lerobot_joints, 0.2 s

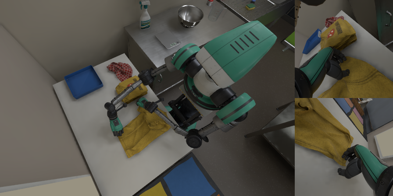R joints 55 20 -38 52 76 -73 -81, 608 -136 842, 15 2 -99, 5 100 3, 39, tips 15 20 124, 21 74 126, 4 74 125, -12 74 122, -27 77 110. L joints 47 4 -70 89 51 -64 -18, 347 -199 842, 1 -1 -100, -3 100 -1, 33, tips 15 -23 124, 21 -71 125, 4 -71 125, -13 -71 122, -27 -74 109. Torso joints 291. Base. Camera 613 160 1916, -28 -34 -90, -83 55 5
{"right_j1.pos": 55.1, "right_j2.pos": 20.3, "right_j3.pos": -37.6, "right_j4.pos": 52.3, "right_j5.pos": 76.2, "right_j6.pos": -73.4, "right_j7.pos": -81.2, "right_grip.pos": 41, "right_thumb_x.pos": 15.3, "right_thumb_y.pos": 19.7, "right_thumb_z.pos": 124.1, "right_index_x.pos": 20.7, "right_index_y.pos": 74.2, "right_index_z.pos": 125.6, "right_middle_x.pos": 4.1, "right_middle_y.pos": 73.8, "right_middle_z.pos": 125.1, "right_ring_x.pos": -12.4, "right_ring_y.pos": 74.3, "right_ring_z.pos": 121.8, "right_little_x.pos": -27.0, "right_little_y.pos": 76.8, "right_little_z.pos": 109.7, "left_j1.pos": 46.6, "left_j2.pos": 3.8, "left_j3.pos": -70.0, "left_j4.pos": 89.3, "left_j5.pos": 51.5, "left_j6.pos": -64.0, "left_j7.pos": -17.9, "left_grip.pos": 35, "left_thumb_x.pos": 15.1, "left_thumb_y.pos": -22.7, "left_thumb_z.pos": 124.4, "left_index_x.pos": 21.2, "left_index_y.pos": -70.7, "left_index_z.pos": 125.2, "left_middle_x.pos": 4.1, "left_middle_y.pos": -71.0, "left_middle_z.pos": 125.3, "left_ring_x.pos": -12.6, "left_ring_y.pos": -71.3, "left_ring_z.pos": 121.6, "left_little_x.pos": -27.3, "left_little_y.pos": -73.6, "left_little_z.pos": 109.1, "t1.pos": 290.8, "forward.pos": 0.0, "left.pos": 0.0, "turn_left.pos": 0.0}

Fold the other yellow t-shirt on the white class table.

{"right_j1.pos": 55.3, "right_j2.pos": 19.9, "right_j3.pos": -37.7, "right_j4.pos": 51.5, "right_j5.pos": 76.1, "right_j6.pos": -73.2, "right_j7.pos": -81.6, "right_grip.pos": 41, "right_thumb_x.pos": 15.4, "right_thumb_y.pos": 20.2, "right_thumb_z.pos": 124.1, "right_index_x.pos": 20.6, "right_index_y.pos": 74.3, "right_index_z.pos": 125.6, "right_middle_x.pos": 4.2, "right_middle_y.pos": 73.9, "right_middle_z.pos": 125.1, "right_ring_x.pos": -12.4, "right_ring_y.pos": 74.3, "right_ring_z.pos": 121.8, "right_little_x.pos": -27.0, "right_little_y.pos": 76.9, "right_little_z.pos": 109.7, "left_j1.pos": 46.5, "left_j2.pos": 3.8, "left_j3.pos": -70.0, "left_j4.pos": 89.0, "left_j5.pos": 51.4, "left_j6.pos": -63.7, "left_j7.pos": -18.1, "left_grip.pos": 35, "left_thumb_x.pos": 15.2, "left_thumb_y.pos": -23.1, "left_thumb_z.pos": 124.4, "left_index_x.pos": 21.2, "left_index_y.pos": -70.7, "left_index_z.pos": 125.2, "left_middle_x.pos": 4.1, "left_middle_y.pos": -71.1, "left_middle_z.pos": 125.2, "left_ring_x.pos": -12.6, "left_ring_y.pos": -71.4, "left_ring_z.pos": 121.6, "left_little_x.pos": -27.3, "left_little_y.pos": -74.0, "left_little_z.pos": 109.1, "t1.pos": 290.8, "forward.pos": 0.1, "left.pos": 0.0, "turn_left.pos": 0.0}
